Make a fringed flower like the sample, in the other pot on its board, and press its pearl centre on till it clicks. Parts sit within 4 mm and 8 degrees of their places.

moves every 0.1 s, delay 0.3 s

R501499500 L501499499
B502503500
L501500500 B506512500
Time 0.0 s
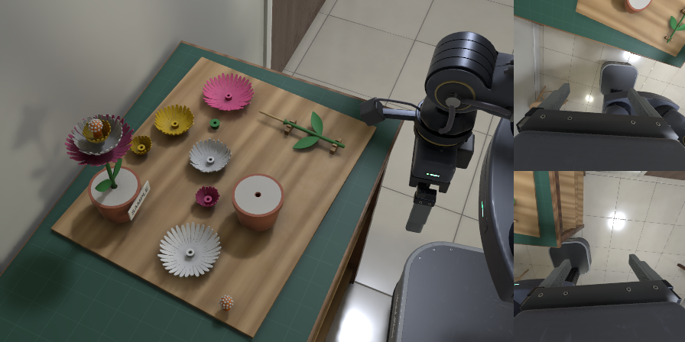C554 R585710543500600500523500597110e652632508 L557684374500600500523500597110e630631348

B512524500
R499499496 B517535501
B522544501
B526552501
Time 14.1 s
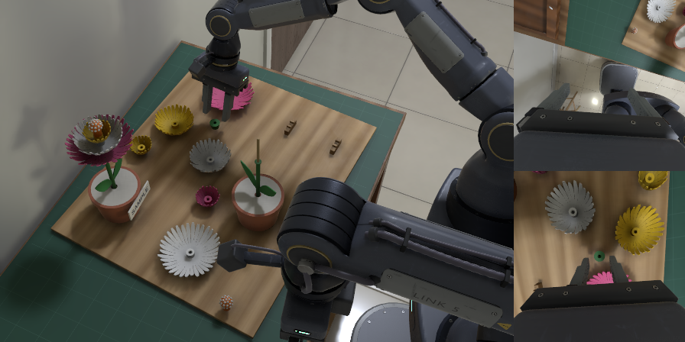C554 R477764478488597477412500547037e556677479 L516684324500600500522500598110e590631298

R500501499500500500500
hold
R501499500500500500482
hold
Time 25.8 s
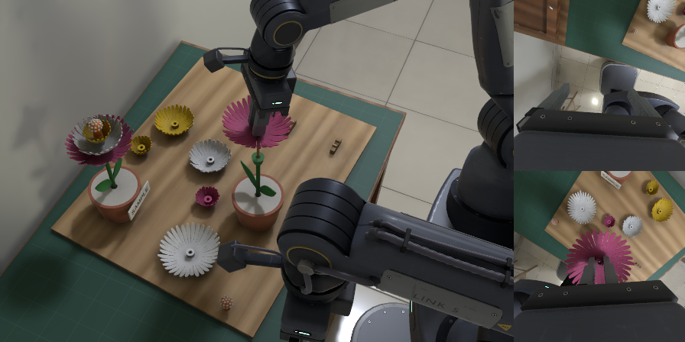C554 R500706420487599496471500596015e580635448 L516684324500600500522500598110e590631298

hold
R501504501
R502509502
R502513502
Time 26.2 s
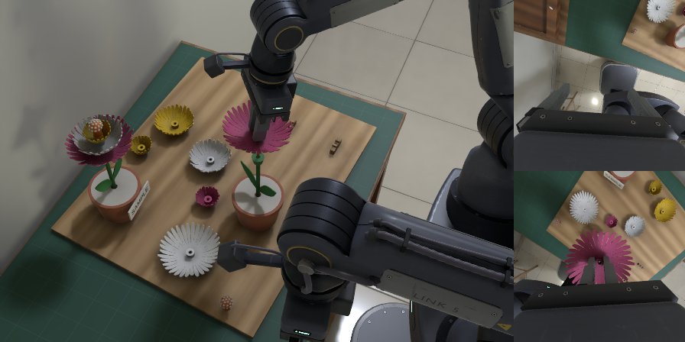C554 R500707419487599496471500596015e581635448 L516684324500600500522500598110e590631298

R501515501
R501519500
R501522500
R502522500
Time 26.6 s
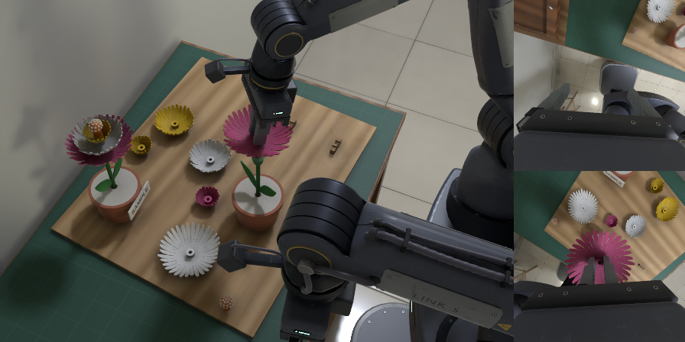C554 R500712420487599496471500596015e580635448 L516684324500600500522500598110e590631298

R501519501500500500510
R501511501500500500509
hold
hold
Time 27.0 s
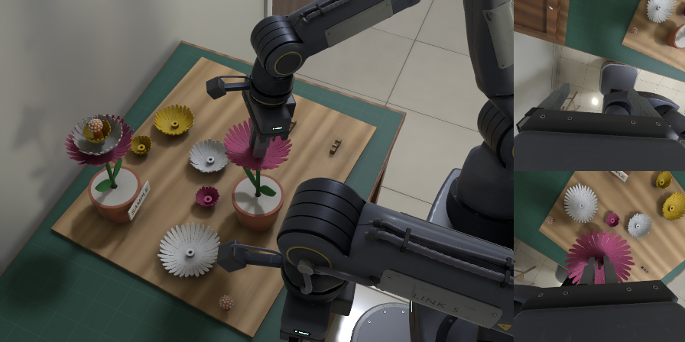C554 R500720420487599496471500596015e577636448 L516684324500600500522500598110e590631298

hold
hold
hold
hold
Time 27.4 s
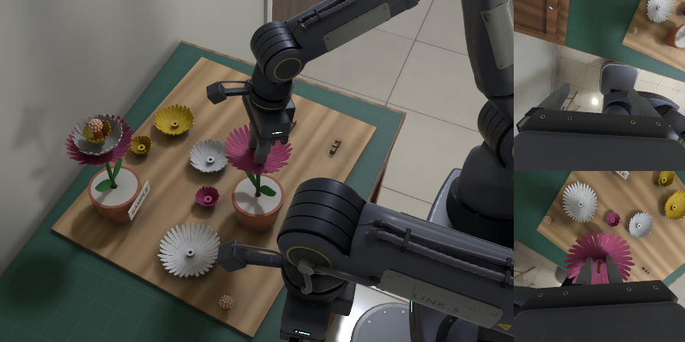C554 R500721420487599496471500596024e577637448 L516684324500600500522500598110e590631298

hold
hold
hold
hold
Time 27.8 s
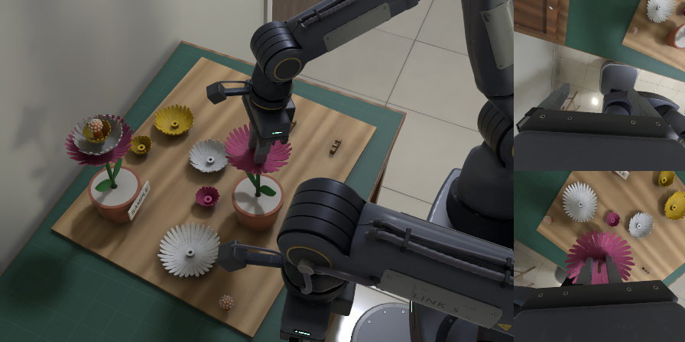C554 R500721420487599496471500596024e577637448 L516684324500600500522500598110e590631298

R501498500
R501486500
R501474500
R499469501
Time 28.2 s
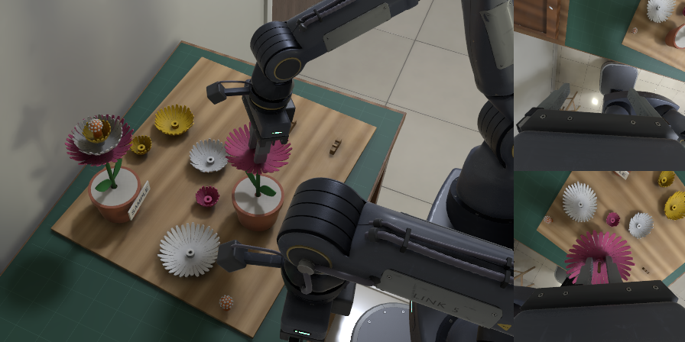C554 R500721420487599496471500596024e577637448 L516684324500600500522500598110e590631298

R496471503
R492480505500501500500
R488488508500501501500
R483499515
